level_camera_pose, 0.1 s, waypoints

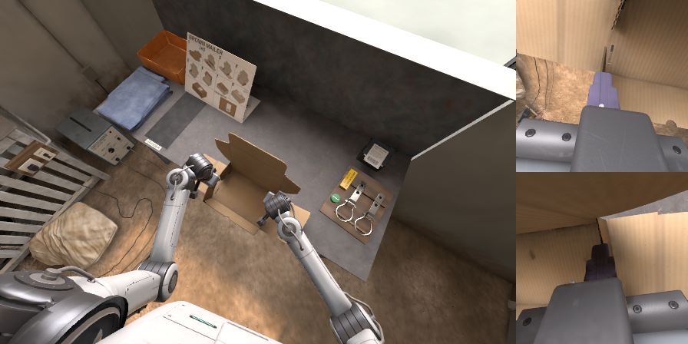R 78 832 196, 7 94 33, 86 11 -50, 0. L -208 820 267, -5 100 3, 85 6 -53, 0. Base. Camera 1730, 0 93 36, 100 0 0
R519708299507594533586511450000 L448705317495600503585506447000 B500500500

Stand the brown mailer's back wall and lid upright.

R520709298507594533586511450000 L453712324496600503583505445000
